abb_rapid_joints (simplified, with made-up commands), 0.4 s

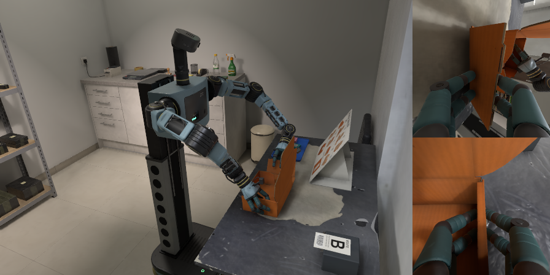R joints 88 24 -138 106 -161 62 35, 501 -129 35, 68 -4 -73, -2 -100 3, 4, tips 18 -11 129, 19 9 129, -19 9 129, -19 -11 128. L joints 65 57 -104 77 -26 52 -112, 457 197 60, 0 -82 -57, 1 -57 82, 17, tips 19 17 131, 19 -17 131, -19 -18 131, -19 17 131. Torso joints 721. Base. Camera 829 -1134 856, -47 78 -41, 87 48 -7
T_ROB_R: MoveAbsJ [88.2,23.6,-137.9,106.3,-160.9,61.6,34.7], v10, fine, tool0;
T_ROB_R: g_MoveTo 4.0;
T_ROB_R: Set_thumb [18.2,-10.7,129.2];
T_ROB_R: Set_index [18.6,9.5,128.7];
T_ROB_R: Set_middle [-18.6,9.5,128.9];
T_ROB_R: Set_ring [-18.6,-10.6,128.0];
T_ROB_L: MoveAbsJ [64.8,57.2,-103.5,77.3,-25.9,52.3,-112.2], v10, fine, tool0;
T_ROB_L: g_MoveTo 17.4;
T_ROB_L: Set_thumb [18.5,16.5,131.1];
T_ROB_L: Set_index [18.6,-17.1,131.2];
T_ROB_L: Set_middle [-18.6,-17.6,131.2];
T_ROB_L: Set_ring [-18.6,16.8,131.1];
Set_torso [720.5];
Set_base [0.0,0.0,0.0];

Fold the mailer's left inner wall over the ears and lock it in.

T_ROB_R: MoveAbsJ [86.8,22.9,-138.1,105.3,-163.0,63.0,36.2], v20, fine, tool0;
T_ROB_R: g_MoveTo 0.0;
T_ROB_R: Set_thumb [18.3,-0.5,124.6];
T_ROB_R: Set_index [18.6,-6.6,120.7];
T_ROB_R: Set_middle [-18.6,-7.5,119.9];
T_ROB_R: Set_ring [-18.6,3.3,121.0];
T_ROB_L: MoveAbsJ [90.4,54.4,-119.7,98.8,-56.8,40.9,-68.8], v300, fine, tool0;
T_ROB_L: g_MoveTo 17.0;
T_ROB_L: Set_thumb [18.5,16.6,131.1];
T_ROB_L: Set_index [18.6,-16.8,131.2];
T_ROB_L: Set_middle [-18.6,-16.6,131.0];
T_ROB_L: Set_ring [-18.6,17.2,131.0];
Set_torso [721.7];
Set_base [0.1,0.0,0.0];
